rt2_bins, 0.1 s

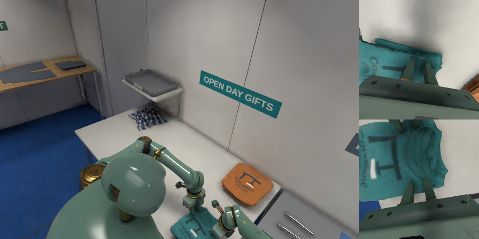R 441 -66 64, 1 27 -96, 100 6 2, 24. L 436 66 64, 2 -14 -99, 100 8 0, 24. Base. Camera -32 -299 997, 55 61 -56, 76 -64 5

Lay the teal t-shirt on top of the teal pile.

0 128 128 128 128 128 128 207 128 128 127 128 128 128 205 128 128 128
